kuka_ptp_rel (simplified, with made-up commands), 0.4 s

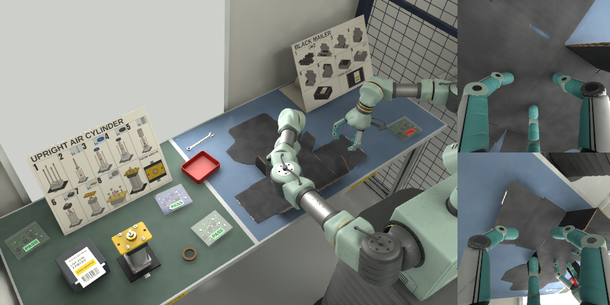R joints 92 41 -102 87 -99 82 105, 546 -201 84, -2 26 -96, -6 96 26, 62, tips 0 -37 143, 35 20 143, -35 20 143. L joints 76 4 -81 50 -139 106 75, 614 36 17, 0 0 -100, 45 89 0, 74, tips 0 44 147, 39 -23 147, -39 -23 146. Torso joints 338. Base. Camera -205 805 1318, 56 -35 -75, -52 -86 2

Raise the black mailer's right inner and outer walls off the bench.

R: PTP_REL {A1 -3.75, A2 1.37, A3 -0.39, A4 -2.55, A5 -0.29, A6 -2.75, A7 -3.28}
R: GRIP(70.0)
R: SET_thumb({thumb_x 0.0, thumb_y -0.4, thumb_z -0.2})
R: SET_index({index_x 1.3, index_y 0.5, index_z 0.4})
L: PTP_REL {A1 -0.01, A2 -0.02, A3 0.01, A4 -0.11, A5 0.03, A6 -0.03, A7 -0.07}
L: GRIP(74.8)
L: SET_middle({middle_x 0.0, middle_y 0.2, middle_z 1.2})
